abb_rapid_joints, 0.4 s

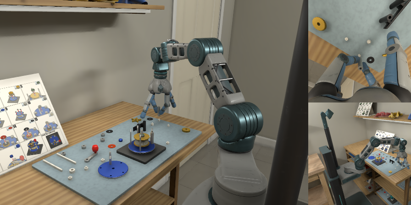R joints 64 -41 36 72 0 72 -15, 559 -340 63, 0 0 -100, 99 -16 0, 7, tips 0 -12 157, 105 0 153, 0 15 157, -105 0 153. Torso joints 523. Base. Camera -105 641 507, 55 -77 -32, -81 -58 2
MoveAbsJ [64.5,-40.6,35.9,71.5,0.2,72.4,-14.7], vmax, fine, tool0;
g_MoveTo 7.4;
Set_thumb [0.0,-11.7,157.3];
Set_index [104.6,0.0,152.8];
Set_middle [0.0,14.7,157.4];
Set_ring [-104.7,0.0,152.8];
Set_torso [523.2];
Set_base [0.0,0.0,0.0];

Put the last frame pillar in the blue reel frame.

MoveAbsJ [64.8,-44.5,27.3,76.6,0.2,75.9,-15.6], vmax, fine, tool0;
g_MoveTo 0.0;
Set_thumb [0.0,-2.0,152.0];
Set_index [109.0,0.0,149.8];
Set_middle [0.0,-0.8,148.9];
Set_ring [-109.1,0.0,149.8];
Set_base [0.2,0.0,0.0];
